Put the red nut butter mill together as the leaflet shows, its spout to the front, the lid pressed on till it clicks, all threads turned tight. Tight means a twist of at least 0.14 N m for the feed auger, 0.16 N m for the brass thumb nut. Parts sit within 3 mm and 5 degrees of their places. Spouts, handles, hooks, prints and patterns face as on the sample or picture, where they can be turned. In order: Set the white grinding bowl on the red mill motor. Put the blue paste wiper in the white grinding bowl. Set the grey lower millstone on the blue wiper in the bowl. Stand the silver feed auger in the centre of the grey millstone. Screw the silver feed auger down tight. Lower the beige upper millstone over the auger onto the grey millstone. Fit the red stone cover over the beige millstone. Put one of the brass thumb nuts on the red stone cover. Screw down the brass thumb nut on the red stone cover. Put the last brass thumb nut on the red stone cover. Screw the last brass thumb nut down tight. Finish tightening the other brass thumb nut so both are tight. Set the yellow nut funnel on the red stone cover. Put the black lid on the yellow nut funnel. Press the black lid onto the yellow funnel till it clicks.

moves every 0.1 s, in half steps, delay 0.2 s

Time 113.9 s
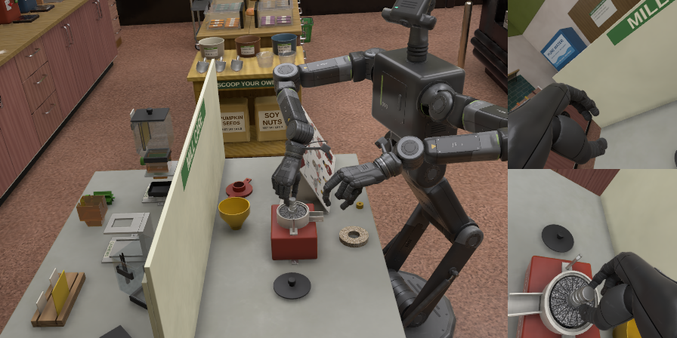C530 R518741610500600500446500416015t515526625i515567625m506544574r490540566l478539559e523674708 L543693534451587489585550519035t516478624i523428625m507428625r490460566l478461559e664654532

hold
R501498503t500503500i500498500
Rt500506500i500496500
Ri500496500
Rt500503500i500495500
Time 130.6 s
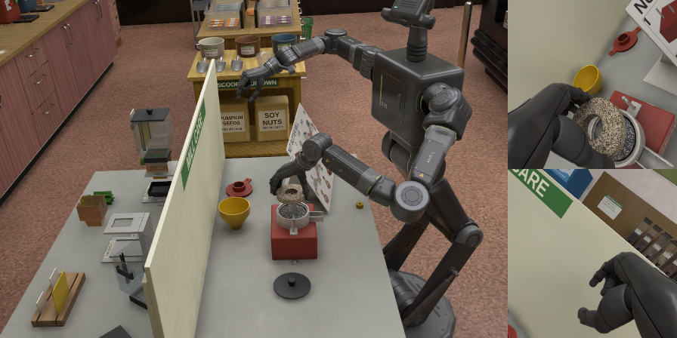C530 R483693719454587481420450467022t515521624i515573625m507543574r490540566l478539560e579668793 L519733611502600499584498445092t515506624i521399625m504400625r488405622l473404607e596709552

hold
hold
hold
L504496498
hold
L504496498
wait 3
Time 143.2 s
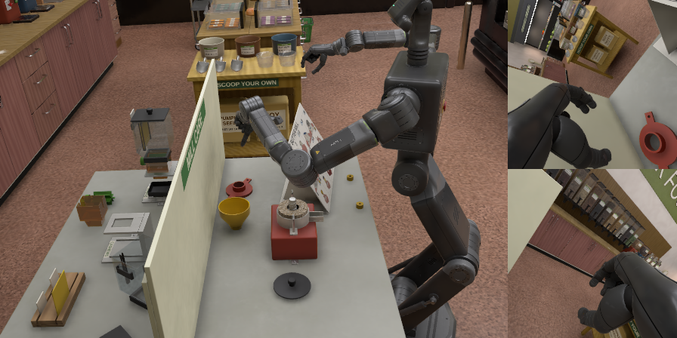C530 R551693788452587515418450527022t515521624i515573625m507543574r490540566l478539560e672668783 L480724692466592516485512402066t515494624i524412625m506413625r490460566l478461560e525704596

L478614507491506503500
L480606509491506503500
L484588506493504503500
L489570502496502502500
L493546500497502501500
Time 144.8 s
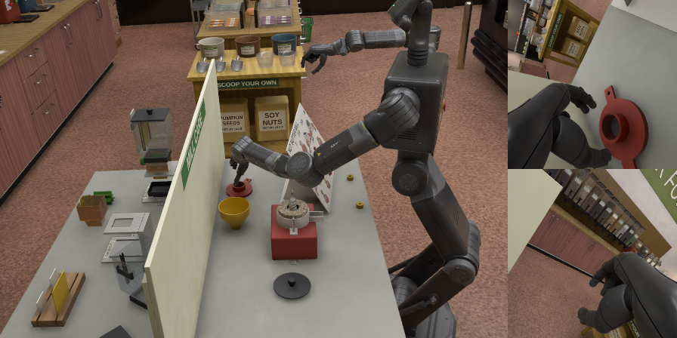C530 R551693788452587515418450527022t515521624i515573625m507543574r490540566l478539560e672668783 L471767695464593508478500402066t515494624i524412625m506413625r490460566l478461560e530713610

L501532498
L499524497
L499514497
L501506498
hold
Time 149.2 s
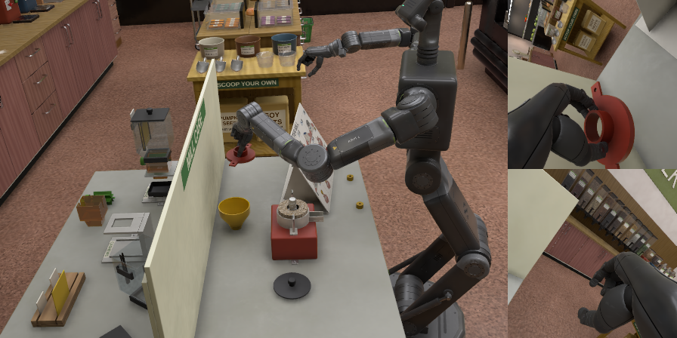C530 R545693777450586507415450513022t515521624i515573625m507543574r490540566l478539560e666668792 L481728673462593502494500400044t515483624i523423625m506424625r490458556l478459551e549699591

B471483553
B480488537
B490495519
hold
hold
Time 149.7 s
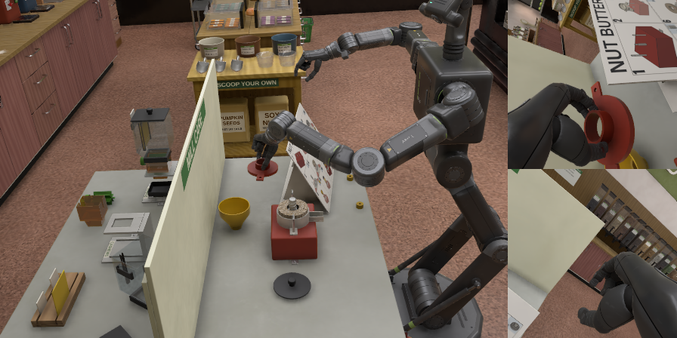C530 R541693765450586498414450497022t515521624i515573625m507543574r490540566l478539560e656668800 L498727650462592495513500401044t515483624i523423625m506424625r490458556l478459551e576699583

hold
hold
hold
hold
hold
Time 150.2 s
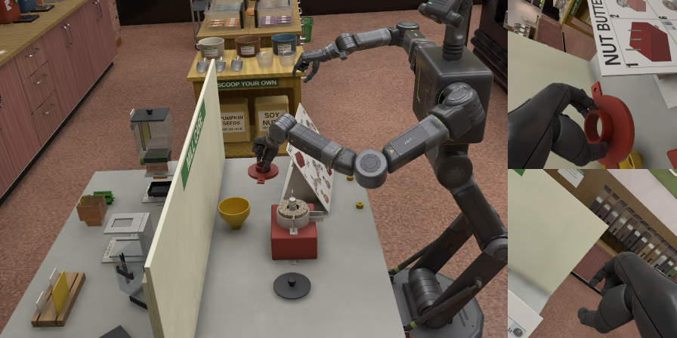C530 R539693763450587498413450497022t515521624i515573625m507543574r490540566l478539560e656668800 L496728649463593495513500401044t515483624i523423625m506424625r490458556l478459551e576699582

hold
hold
hold
L507492490
L513486480t500478495m501511497r500499499
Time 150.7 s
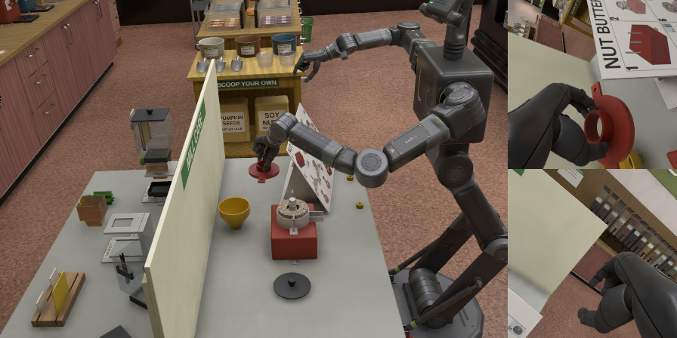C530 R540693764450587498413450497022t515521624i515573625m507543574r490540566l478539560e656668800 L497728649462593495513500401044t515483624i523423625m506424625r490458556l478459551e576699583

L523478460500498500500
L534472444501496498500
L543470423501496498500
L550474408501494498500
L554492402499494497500
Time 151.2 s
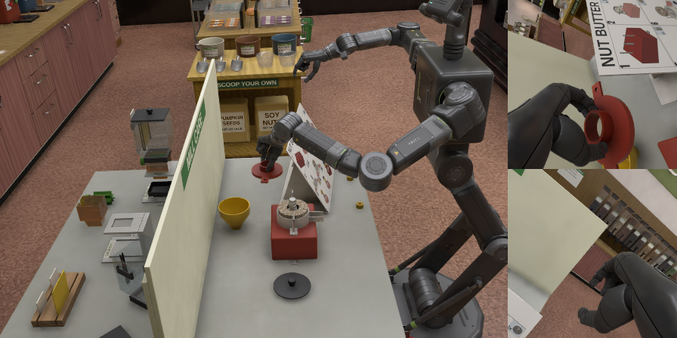C530 R540693764450587498413450497022t515521624i515573625m507543574r490540566l478539560e656668800 L501724642463593494514500401044t514483624i524423625m507424625r490457556l478458551e579699576

L555510404499494497500
L551530411499496497500
L543540423501496498500
L531546441
L522542459
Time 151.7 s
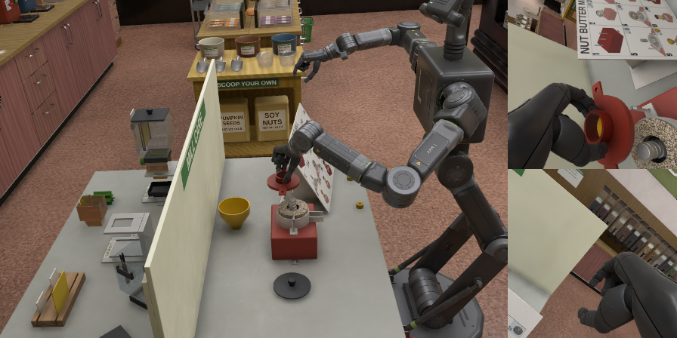C530 R540693764450587498414450497022t515521624i515573625m507543574r490540566l478539560e656668800 L514724619464593493519500402044t514483624i524423625m507424625r490457556l478458551e592700556

L512530477
L507518490498498499500t502477495m499511497
L504508498
hold
L501498498
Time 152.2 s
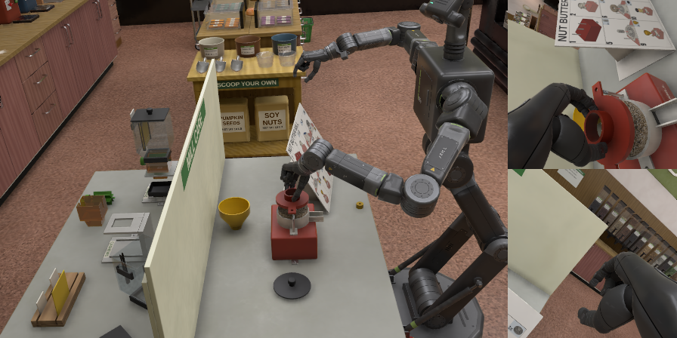C530 R540693764450587498414450497022t515521624i515573625m507543574r490540566l478539560e656668800 L519734610465593492520500402044t514483624i524423625m507424625r490457556l478458551e601703549

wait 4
L499498502
Lt503477495
L502498501
hold
hold
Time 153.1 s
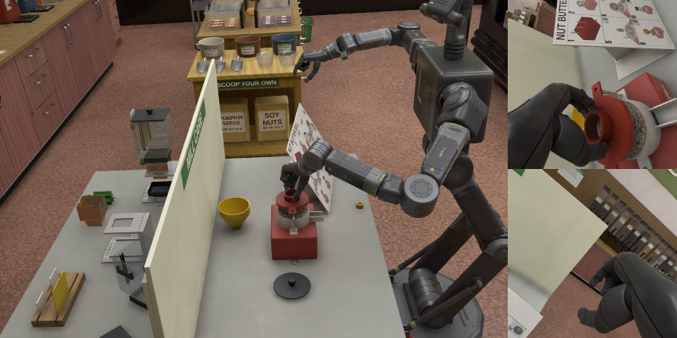C530 R540693764450587498414450497022t515521624i515573625m507543574r490540566l478539560e656668800 L518734610465593492521499402044t515483624i524423625m506424625r490457556l478458551e601703549

hold
L502500497
L502504497502502501500
L502508497
L502508497
L501508498
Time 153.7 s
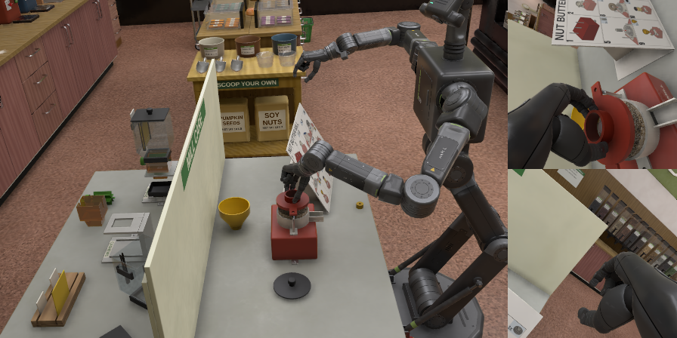C530 R540693764450587498414450497022t515521624i515573625m507543574r490540566l478539560e656668800 L519735610465593493520500402044t516483624i523423625m506424625r490457556l478458551e602703549

L501508498
L501508498
L501508498
L501508498
L503508499
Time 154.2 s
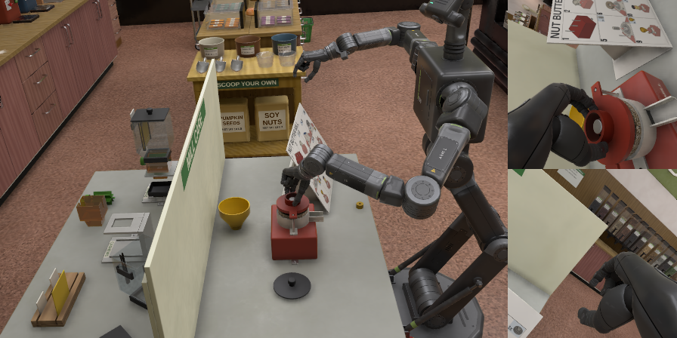C530 R540693764450587498414450497022t515521624i515573625m507543574r490540566l478539560e656668800 L519738609465593493520500402044t516483624i523423625m506424625r490457556l478458551e602704549

L503508499
L500508500
L500508500
L501508498
L501506498
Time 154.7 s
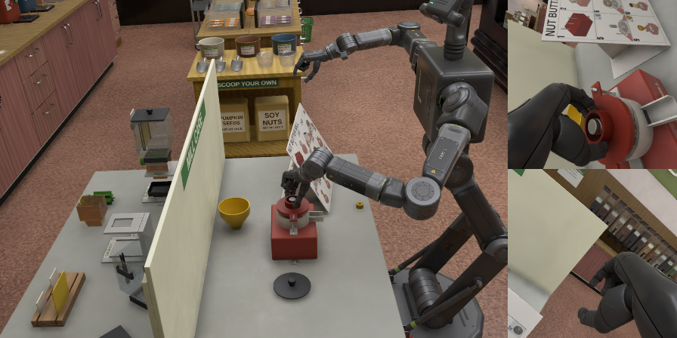C530 R540693764450587498414450497022t515521624i515573625m507543574r490540566l478539560e656668800 L519740609465593493520500402044t516483624i523423625m506424625r490457556l478458551e603705549

L501502498
Lt501478495
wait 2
Lt500489498i500506499m500506499
Lt501500500i500500501m500501500
Lt500501500i500499500m500499500
Lt500501500i500498500m500498500
L501502498t500501500i500498500m500498500
Lt500502500i500497500m500497500
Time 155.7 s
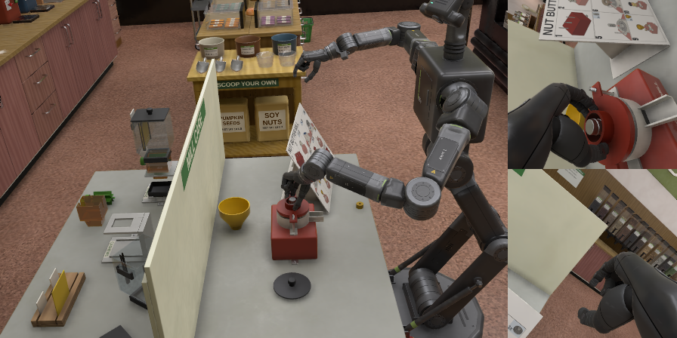C530 R540693764450587498414450497022t515521624i515573625m507543574r490540566l478539560e656668800 L519742610465593493520500402049t515486624i523421625m506422626r490457556l478458551e603706549

Lt500505500i500493500m500494500r500501504l500501503
Li500492500r500501503
Lt500503500i501493500r500502507l501502506
Li501495499r500501504l501501504
L500496500
L500490500i501498500r500500502l500500502
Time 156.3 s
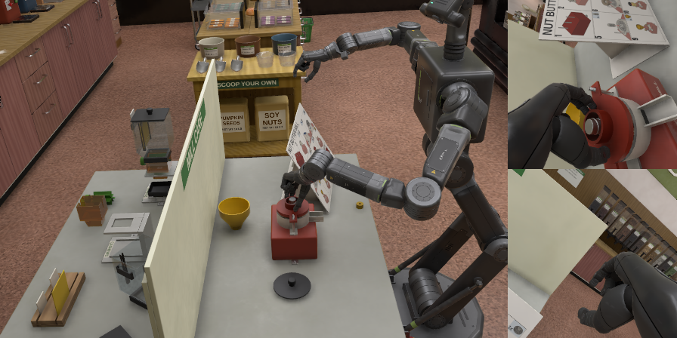C530 R540693764450587498414450497022t515521624i515573625m507543574r490540566l478539560e656668800 L519742609465593493520500402060t515490624i523414625m506416626r490459562l478461556e603706549

L500476500i500501500r500500502
L501458498i500504500r500500502l500500502
L499450497i500504500r500500502
L499456497
L501472498l501500501
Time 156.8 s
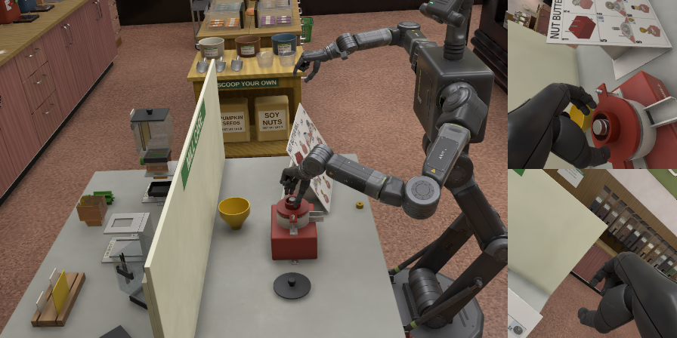C530 R540693764450587498414450497022t515521624i515573625m507543574r490540566l478539560e656668800 L519736610465593493520500402060t515490624i524414625m506416626r490459564l478461559e602704549

L501486498
hold
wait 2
Lm500501499
Lt500505501i498494502m499512496
Lt500513501i495486501m499530480
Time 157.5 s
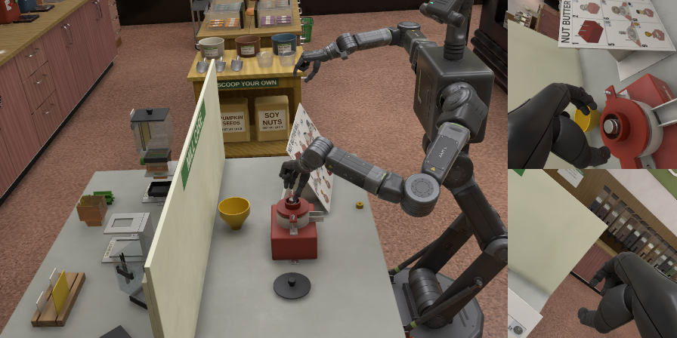C530 R540693764450587498414450497022t515521624i515573625m507543574r490540566l478539560e656668800 L519731609465593493520500402059t515490624i524416625m506416626r490459566l479461560e601702549

Lt500518499i494482499m500536462
Lt500516498i494485497m501526459
Lt500510498i496492498m501511473
Li497497499
Lm500501494
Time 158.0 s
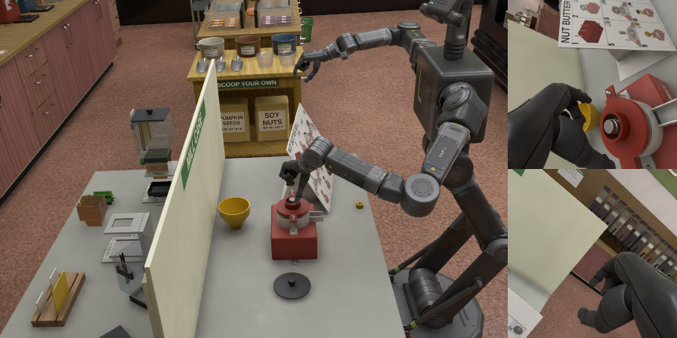C530 R540693764450587498414450497022t515521624i515573625m507543574r490540566l478539560e656668800 L519731609465593493520500402069t515510624i517396624m506455584r490459566l479461560e601702549

Lm500500495
L507498504t500495501i500505501
L517498511502502504500t500489501i500511501
L535500520505506508500t500489501i500512501
L556500532507510512500t500487500i500513500e538502475
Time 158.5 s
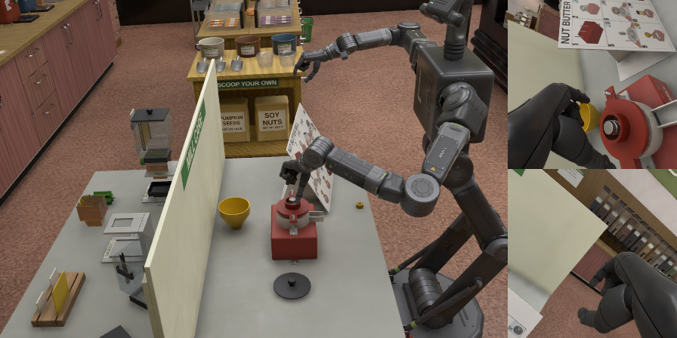C530 R540693764450587498414450497022t515521624i515573625m507543574r490540566l478539560e656668800 L519731610465593493520500402067t515509624i515398625m506457574r490459566l479461560e601702549

L577498547510514514500t500488500i500514500e546502470
L594498561514518516500t500488500i500513500
L604500568513520513500t500487500i500512500
L606500569513518509500t500489500i500505500
L603506569511516502500t500497500i500504500
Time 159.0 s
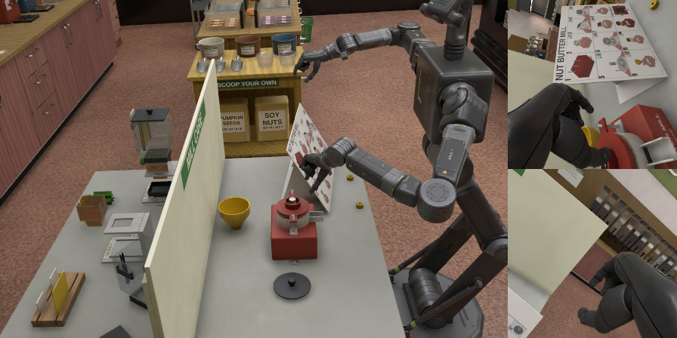C530 R540693764450587498413450497022t515521624i515573625m507543574r490540566l478539560e656668800 L537731622454589505508510401037t515490624i515419625m506457574r490459566l479461560e611703543

L597514568506514494500t500498500
L589530565503512485500t500501500
L581550559498508477500t500492499i500508499m500500499r500500499l500500499
L571568553494506470500t500499500i500501500m500499500r500501500l500501500
L564584549488504464500t500491499i500508499m500500499r500500499l500500499
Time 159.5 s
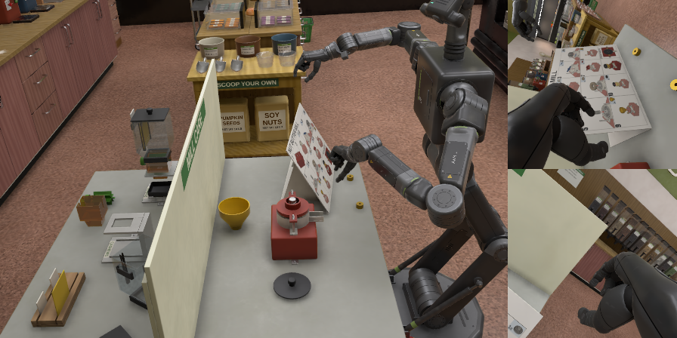C530 R541693764450587498414450497022t515521624i515573625m507543574r490540566l478539560e656668800 L562736640458590515497515401027t515483624i515425625m506457574r490459566l479461560e617708542

L556594546485504461500t500502501i500497501m500500501r500500501l500500501
L551596543483504463500t500502500
L544588536486504467500
L535574527489504474500
L524556518492502483500
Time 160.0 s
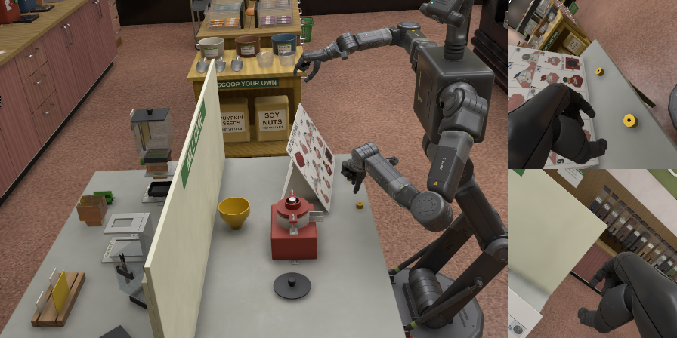C530 R540693764450587498414450497022t515521624i515573625m507543574r490540566l478539560e656668800 L579761653491600504496504400024t515481624i515426626m506457574r490460566l478461560e613723557

L513536509495502492500
L504518501498500496500
hold
hold
hold
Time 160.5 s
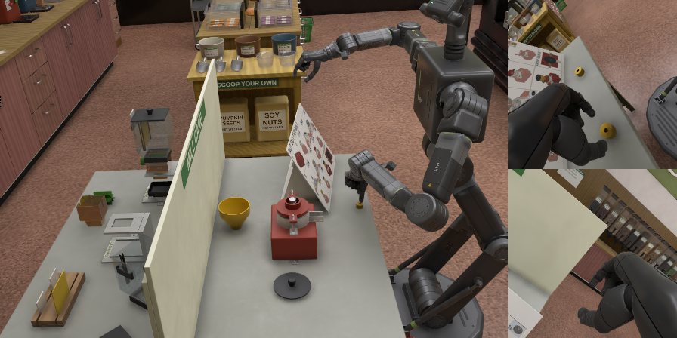C530 R540693764450587498414450497022t515521624i515573625m507543574r490540566l478539560e656668800 L583770655500600500495500400025t515481624i515426626m506457574r490459566l478461560e612726561

hold
hold
L499500497
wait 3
L498504499
L498512499
L500524500
L499532497
L499534497
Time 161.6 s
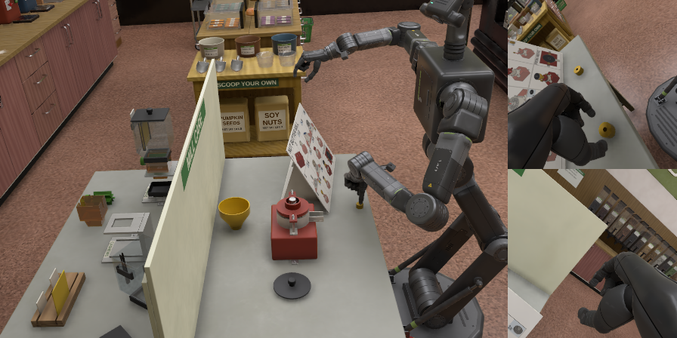C530 R540693764450587498414450497022t515521624i515573625m507543574r490540566l478539560e656668800 L583772655500600500495500400025t515481624i515426626m506457574r490459566l478461560e612726562

L499532497
L500522500
L500514500
hold
hold
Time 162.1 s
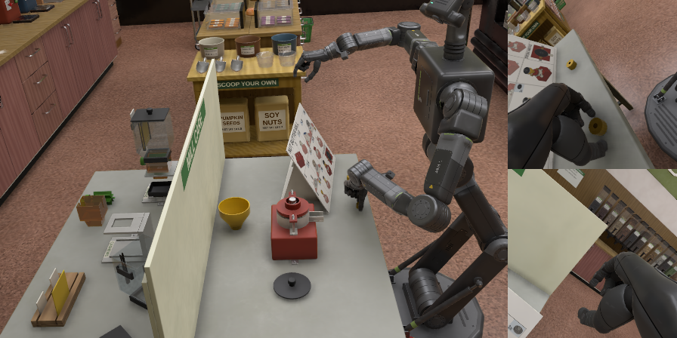C530 R540693764450587498414450497022t515521624i515573625m507543574r490540566l478539560e656668800 L583779655500600500495500400025t515481624i515426626m506457574r490459566l478461560e614728563

L499498497
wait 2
Lt500495500i500506499
hold
Lt500495500i500505500
Lt500496500i500503500
Lt500497500i500503500
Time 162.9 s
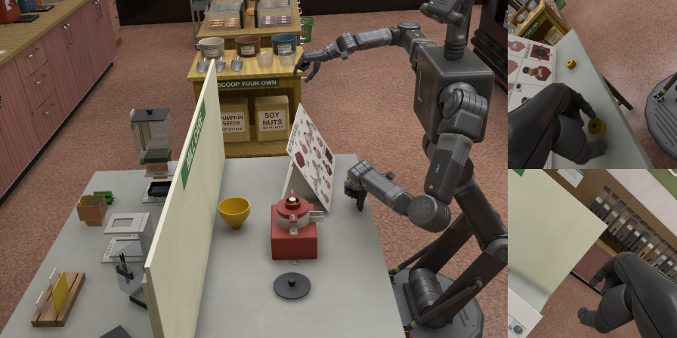C530 R540693764450587498414450497022t515521624i515573625m507543574r490540566l478539560e656668800 L583780655500600500495500400020t515478624i515430625m506457574r490459566l478461560e615728563

Lt500497500i500504500
Lt500496500i500504500
Li500504500
Lt500496500i500505500
Lt500498499i500503499
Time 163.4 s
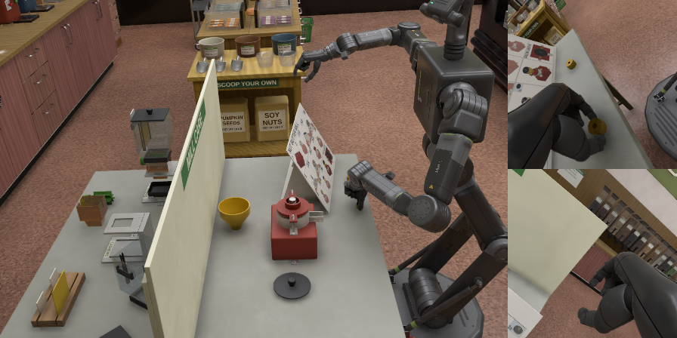C530 R540693764450587498414450497022t515521624i515573625m507543574r490540566l478539560e656668800 L583779655500600500495500400012t515472624i516435625m506457574r490459566l478461560e615728563

Lt500491497i501509497m500500498r500500498l501500498
Lt501485495i502514495m500500497r500500497l501500497
L499496497t501483495i502515495m500500497
L499490497i502515495m500500497r500500497l501500497
L498478499m500500497r500500497
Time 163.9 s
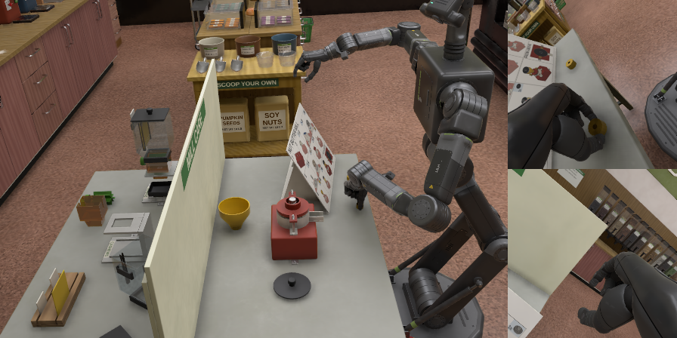C530 R540693764450587498414450497022t515521624i515573625m507543574r490540566l478539560e656668800 L583780655500600500495500400010t515471624i516437625m506456573r490459564l479461558e615728563

L500466500m500500497l501500498
L501462498m500500497r500500497l500500498
L499466497
L499476497m500500497r500499497l500500498
hold
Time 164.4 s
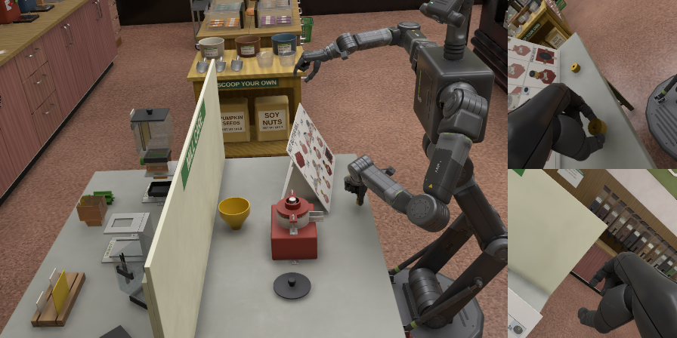C530 R540693764450587498414450497022t515521624i515573625m507543574r490540566l478539560e656668800 L583773655500600500495500400009t515470624i515437625m506456568r490460560l479461554e613726562

Lm500500497r500499498l500499498
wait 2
Lm500499498r499499499l500499499
L498498499
L494490494500498500500
L489478488500494500500
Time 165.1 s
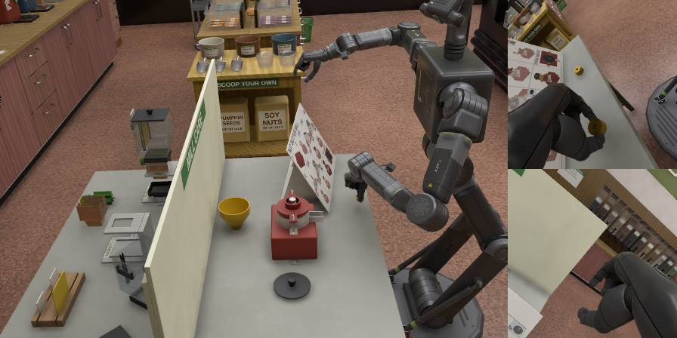C530 R540693764450587498414450497022t515521624i515573625m507543574r490540566l478539560e656668800 L583771655500600500495500400009t515470624i515437625m506456563r490458557l478459551e612726562

L480462480500486500500
L470446469502480501500
L460428459500472500500
L452414452500468500500
L447406449500464500500
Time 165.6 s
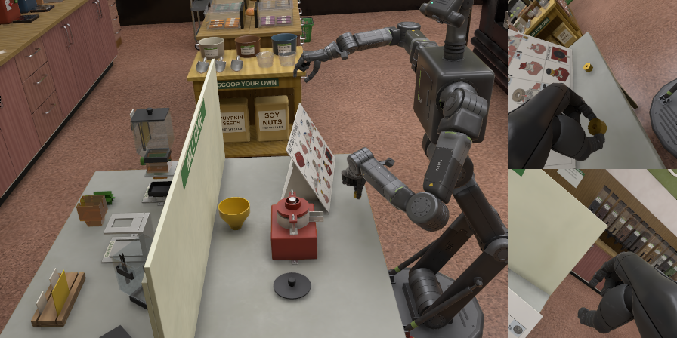C530 R540693764450587498414450497022t515521624i515573625m507543574r490540566l478539560e656668800 L579764651500600500504500400010t515470624i515437625m506455562r490458556l478459551e612723558

L445406445500464500500
L443412444501462498500
L438422441500458500500
L434440436500454500500
L431458429500452500500
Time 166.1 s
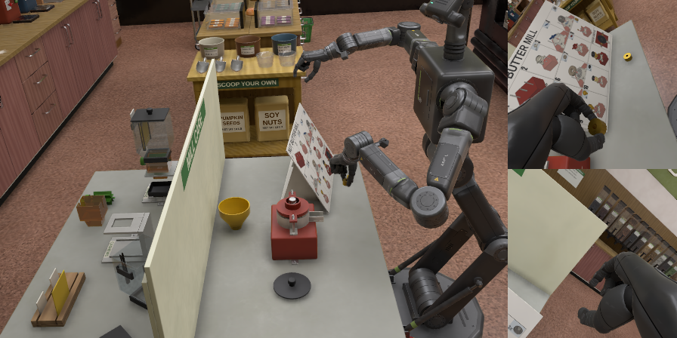C530 R540693764450587498414450497022t515521624i515573625m507543574r490540566l478539560e656668800 L564740637500600501538501407010t515470624i515437625m506455562r490458556l478459551e609711549

L421476423500448500500
L417488418498444499500
L414496416498442499500
L414498416500440500500
L414500416499440502500
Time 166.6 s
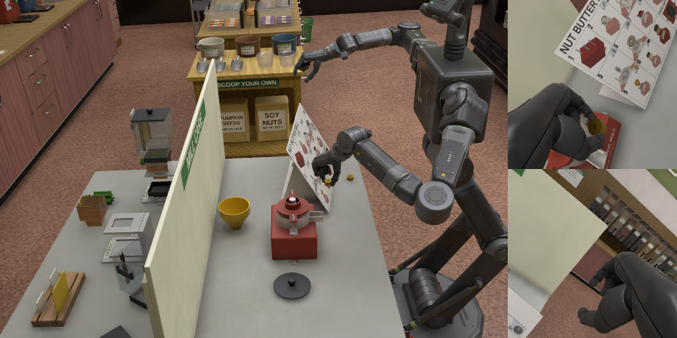C530 R540693764450587498414450497022t515521624i515573625m507543574r490540566l478539560e656668800 L547732621500600500571500430010t515470624i515437625m506455562r490458556l478459551e610706545

L416500417499442502500
L421504423499446502500
L429510433499452502500
L446514448499462502500
L462516463500474500500
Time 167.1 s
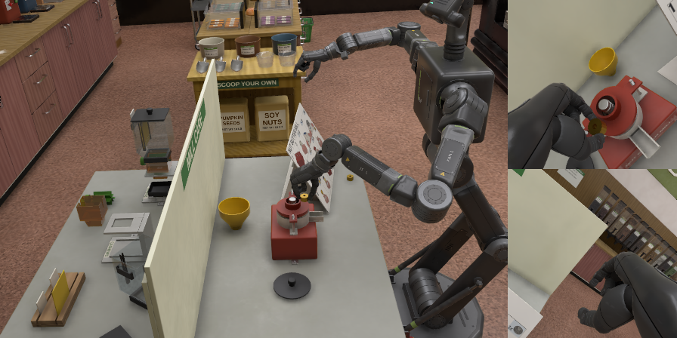C530 R540693764450587498414450497022t515521624i515573625m507543574r490540566l478539560e656668800 L524732598500600501598500478010t515470624i515437625m506455562r490458556l478459551e607706547

L480516480498486499500
L491512492497494501500
L499506497499498502500
hold
L503500499
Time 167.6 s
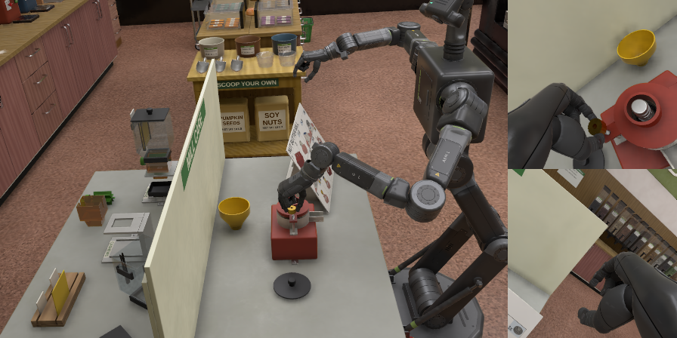C530 R540693764450587498414450497022t515521624i515573625m507543574r490540566l478539560e656668800 L517736591500600500600500495010t515470624i515437625m506455562r490458556l478459551e605707549

hold
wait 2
Lt500485496r500499499l500499500
L502498501
hold
hold
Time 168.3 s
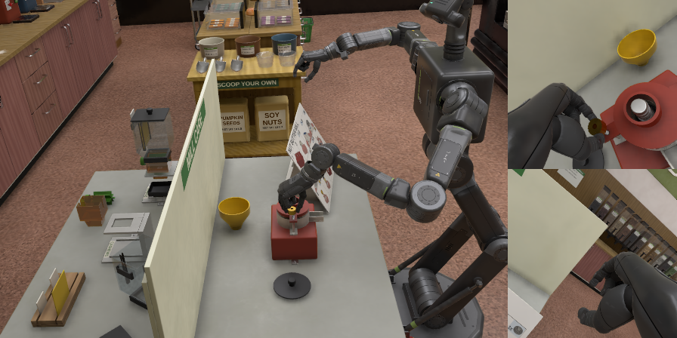C530 R540693764450587498414450497022t515521624i515573625m507543574r490540566l478539560e656668800 L517736591500600500600500495010t515470624i515437625m506455562r490458556l478458551e606707549

hold
L504504498
L507508497
hold
L503500499
hold
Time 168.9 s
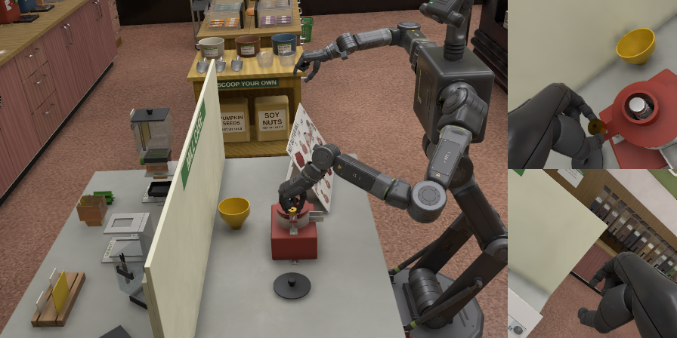C530 R540693764450587498414450497022t515521624i515573625m507543574r490540566l478539560e656668800 L518738591500600500600500495010t515470624i515437625m506455562r490457556l478458551e607708548

hold
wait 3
L501502498
L501506498
L501508498
L500508500
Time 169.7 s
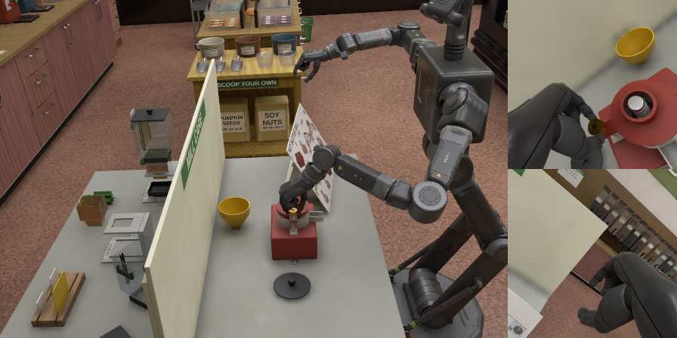C530 R540693764450587498414450497022t515521624i515573625m507543574r490540566l478539560e656668800 L518738591500600500600500495010t515470624i515437625m506455562r490457556l478458551e607708548

L500508500
L500510500
L501510498
L501508498
hold
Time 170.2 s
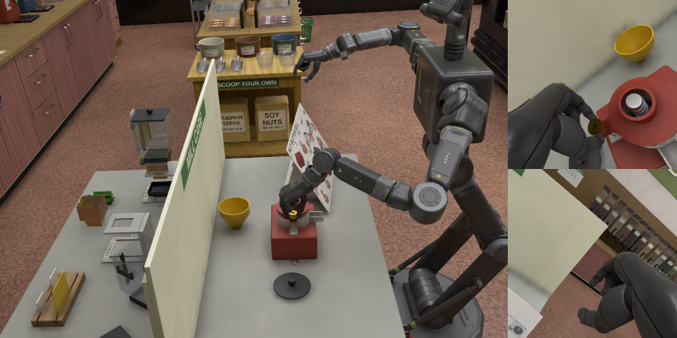C530 R540693764450587498414450497022t515521624i515573625m507543574r490540566l478539560e656668800 L518741591500600500600500495010t515470624i515437625m506455562r490457556l478458551e607709549

hold
L500502500501514498500
L501502498501542498500
L501500498502566501500
L501500498502574501500
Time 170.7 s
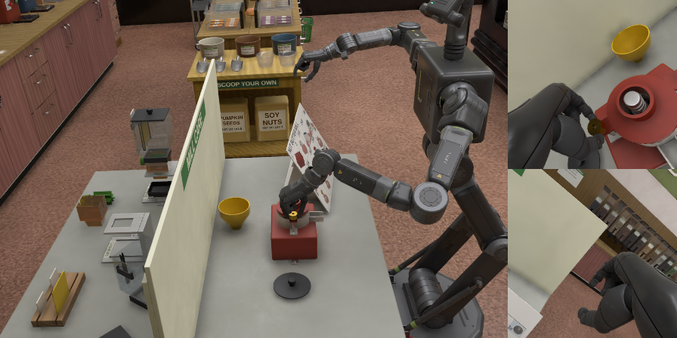C530 R540693764450587498414450497022t515521624i515573625m507543574r490540566l478539560e656668800 L518741591501600501598499483009t514470624i515437625m506455562r490457556l478458551e608708548

L501500498502560501500
L501498498502530501500
hold
Lt502485495
L501500498500500500500
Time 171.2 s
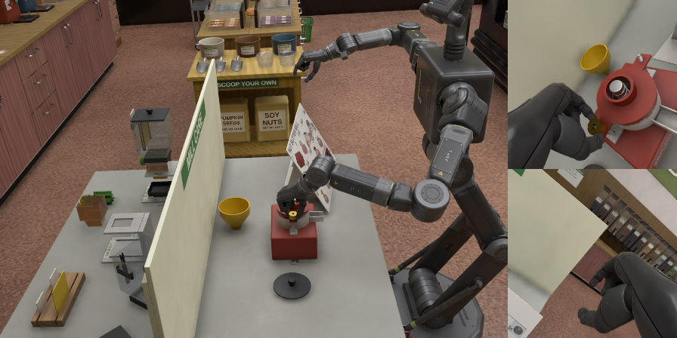C530 R540693764450587498414450497022t515521624i515573625m507543574r490540566l478539560e656668800 L518741591500600501584501446009t514470624i515437625m506455562r490457556l478458551e607705546

hold
hold
Lt502489497i502512497
Lt501496499i501504499
Lt500501500i500499500
Lt500501500i500499500
Lt500502500i500499500
Lt500502500i500499500
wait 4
L499496497
L489498483497500501500
L483498467
L500500464m500500501r500500501
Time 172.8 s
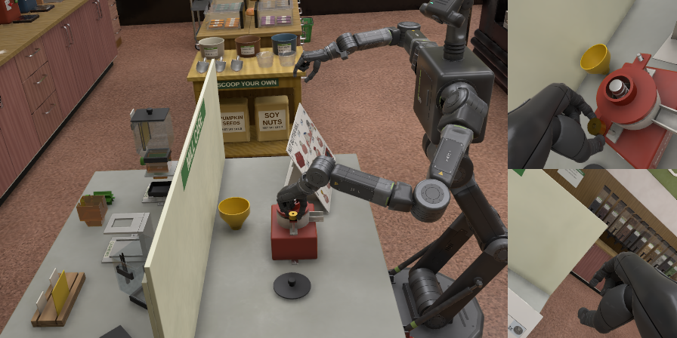C530 R540693764450587498414450497022t515521624i515573625m507543574r490540566l478539560e656668800 L518741591500600501584500446014t515473624i515433625m506455562r490457556l478458551e607705546

L522498474t500501500i500499500m500501505r500501502l500500503
L528500504500502500500m500502507r500502506l501502505
L523498531t500501501i500498500r500501504l501503506
L522498547m500500503l501502504
L525500554m500500502r500500502l501501503
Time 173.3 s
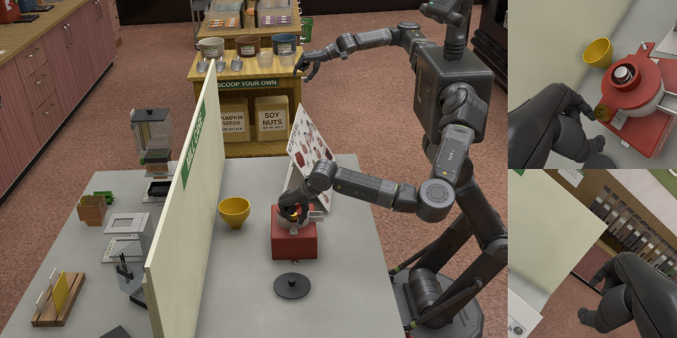C530 R540693763450587498414450497022t515521624i515573625m507543574r490540566l478539560e656668800 L519741586500600500584500446015t515474624i514431625m507457568r490459560l478459555e610704544

L499500549i502509499m500500502
L468498539i501508499m500500502r500500502
L458496506500500500500i500502500m500500502r500500502l500500501
L471500472i500499500m500500502r500500502
L477500451m500500502r500500502
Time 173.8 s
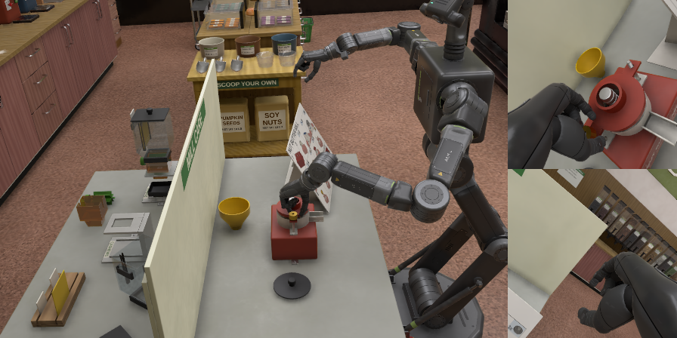C530 R541693764450587498414450497022t515521624i515573625m507543574r490540566l478539560e656668800 L519741597500600500584500445015t514475625i515432625m507457571r490459563l479461558e606706548

L478500445t493498499m500499502
L503500447t491493498r500501501
L533500460t495493498
L540500493t500499500
L531498530
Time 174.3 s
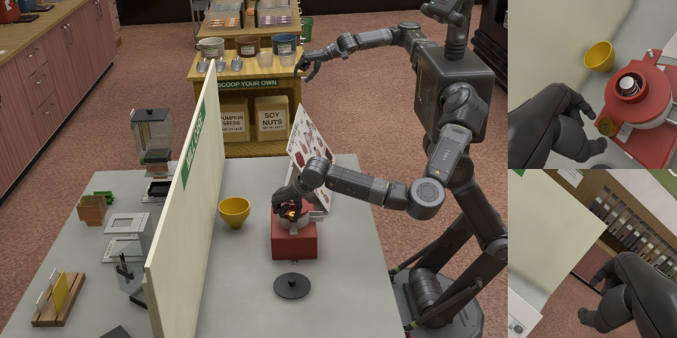C530 R541693764450586498414450497022t515521624i515573625m507543574r490540566l478539560e656668800 L514741588500600500584500446017t515476624i515431625m507457574r490459565l478461559e605705547

L524496547
L524498551
L497500546i501508499
L464498536i500505500
L459498504i500501500
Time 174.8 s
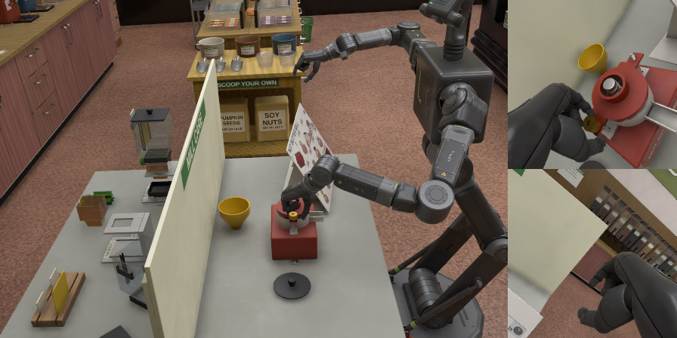C530 R540693764450587498413450497022t515521624i515573625m507543574r490540566l478539560e656668800 L521741593500600500584500446018t514475624i515428626m507456574r490460566l478461559e610705545

L472498470
L477500451
L478500445
L503500444t490494499
L534502458t494493499
